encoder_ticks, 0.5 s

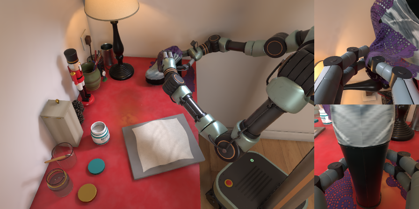R joints 43 -13 31 70 -58 -8, 667 108 90, 30 91 -29, 95 -31 0, 53, tips 0 -35 145, 12 35 147, -12 34 147. L joints 5 21 100 79 -36 -58, 636 214 213, 83 -55 -10, -6 9 -99, 0, tips 0 5 147, 12 -3 148, -12 -5 148. Torso joints 681. Camera -47 835 889, 52 -43 -74, -64 -77 0
2534,1906,2402,2846,1386,1958,53,0,-35,145,12,35,147,-12,34,147,2108,2286,3189,2946,1638,1394,0,0,5,147,12,-3,148,-12,-5,148,681

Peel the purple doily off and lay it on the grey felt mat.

2534,1905,2404,2845,1385,1959,38,0,-10,138,12,15,143,-12,15,143,2279,2408,3256,2825,1269,1676,0,0,-11,139,12,10,142,-12,8,142,681
